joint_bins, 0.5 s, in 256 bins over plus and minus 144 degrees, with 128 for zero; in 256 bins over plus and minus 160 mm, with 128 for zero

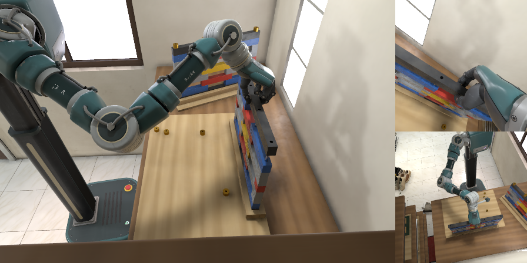R joints 59 39 -40 87 38 -87 34, 670 -244 298, 0 -4 -100, 99 -15 0, 17, tips 15 29 124, 24 61 125, 7 61 125, -10 43 56, -22 42 51. Torso joints 769. Base. Camera 417 -797 743, 11 71 -70, 99 -17 -2

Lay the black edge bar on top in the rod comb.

128 128 128 128 128 128 128 6 128 128 128 128 128 128 128 128 128 128 128 128 128 128 128 128 128 128 128
